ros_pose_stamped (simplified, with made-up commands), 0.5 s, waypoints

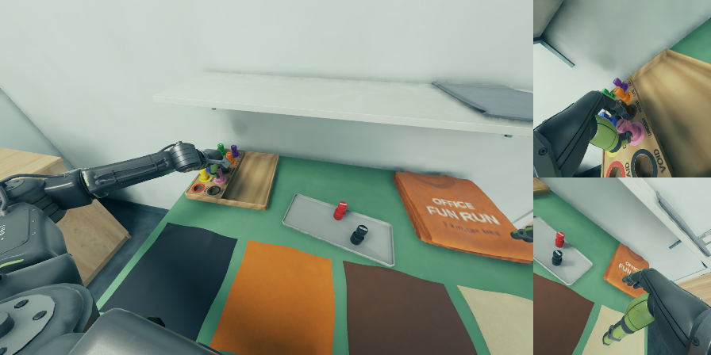R 342 -358 224, 0 0 -100, 100 0 0, 96, tips 15 -12 123, 21 106 124, 4 106 125, -13 107 122, -28 104 102. L 542 365 69, 21 7 -98, -96 -16 -22, 19, tips 16 -27 124, 24 -60 126, 6 -63 125, -10 -43 56, -22 -41 51. Base. Head 18 42. Camera 100 26 512, 71 23 -67, 31 -95 0
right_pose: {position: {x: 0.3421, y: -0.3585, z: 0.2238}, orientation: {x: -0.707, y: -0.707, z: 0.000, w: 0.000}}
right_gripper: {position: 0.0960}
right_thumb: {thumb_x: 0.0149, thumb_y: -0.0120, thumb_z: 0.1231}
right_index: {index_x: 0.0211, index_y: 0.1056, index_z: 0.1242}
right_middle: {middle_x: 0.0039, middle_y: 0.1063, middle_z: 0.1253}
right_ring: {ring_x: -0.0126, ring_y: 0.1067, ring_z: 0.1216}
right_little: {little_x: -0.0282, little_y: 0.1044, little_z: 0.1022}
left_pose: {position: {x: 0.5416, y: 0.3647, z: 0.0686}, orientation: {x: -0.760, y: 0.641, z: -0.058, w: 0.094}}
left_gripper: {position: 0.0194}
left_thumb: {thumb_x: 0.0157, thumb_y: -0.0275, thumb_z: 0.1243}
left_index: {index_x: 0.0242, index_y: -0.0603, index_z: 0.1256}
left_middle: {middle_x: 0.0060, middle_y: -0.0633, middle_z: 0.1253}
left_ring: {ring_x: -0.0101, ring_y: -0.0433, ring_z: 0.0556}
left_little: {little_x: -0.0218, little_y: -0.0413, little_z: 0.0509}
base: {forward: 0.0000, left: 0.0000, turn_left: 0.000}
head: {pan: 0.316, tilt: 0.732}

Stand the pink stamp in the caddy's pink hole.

right_pose: {position: {x: 0.3420, y: -0.3586, z: 0.2238}, orientation: {x: -0.707, y: -0.707, z: 0.000, w: 0.001}}
left_pose: {position: {x: 0.5414, y: 0.3647, z: 0.0686}, orientation: {x: -0.760, y: 0.641, z: -0.058, w: 0.094}}
left_gripper: {position: 0.0453}
left_thumb: {thumb_x: 0.0157, thumb_y: -0.0124, thumb_z: 0.1244}
left_index: {index_x: 0.0244, index_y: -0.0790, index_z: 0.1256}
left_middle: {middle_x: 0.0060, middle_y: -0.0784, middle_z: 0.1253}
left_ring: {ring_x: -0.0101, ring_y: -0.0413, ring_z: 0.0596}
left_little: {little_x: -0.0218, little_y: -0.0413, little_z: 0.0539}
base: {forward: 0.0001, left: 0.0000, turn_left: 0.000}
